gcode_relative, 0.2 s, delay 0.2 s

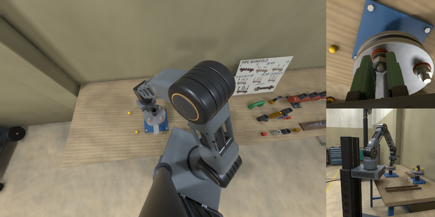R 231 384 975, 0 0 -100, 86 -51 0, 18. Base. Head 22 65. Camera -4 189 1589, 39 16 -91, 37 -93 0

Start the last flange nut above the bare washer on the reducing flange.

G91 G1 X0.1 Y0.0 Z-0.3 A-0.1 B0.3 C-22.5 S0.3
